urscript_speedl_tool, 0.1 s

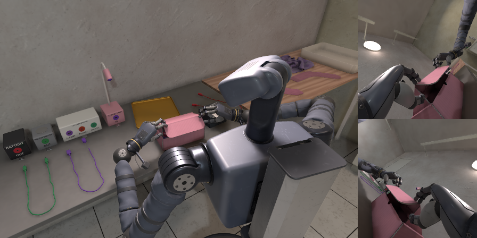R 103 664 928, -88 44 15, -46 -87 -16, 37, tips 16 21 124, 23 72 125, 6 72 125, -10 40 66, -21 39 60. L -93 664 840, 48 44 75, -43 87 -24, 34, tips 15 -23 124, 24 -72 125, 6 -73 125, -10 -41 63, -21 -39 57. Base. Camera 1588, -1 58 81, 100 2 0

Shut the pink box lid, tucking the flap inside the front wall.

speedl(in_tool([0.000, 0.000, 0.000, 0.00, 0.00, 0.00]), a=5) # right
rq_move(163) # right
set_thumb([0.000, 0.000, 0.000]) # right
set_index([0.000, 0.000, 0.000]) # right
set_middle([0.000, 0.000, 0.000]) # right
set_ring([0.000, 0.000, 0.000]) # right
set_little([0.000, 0.000, 0.000]) # right
speedl(in_tool([0.001, 0.005, 0.001, 0.00, 0.00, 0.00]), a=5) # left
rq_move(156) # left
set_thumb([0.000, 0.000, 0.000]) # left
set_index([0.000, 0.000, 0.000]) # left
set_middle([0.000, 0.000, 0.000]) # left
set_ring([0.000, 0.000, 0.000]) # left
set_little([0.000, 0.000, 0.000]) # left
set_base([0.000, 0.000, 0.00])
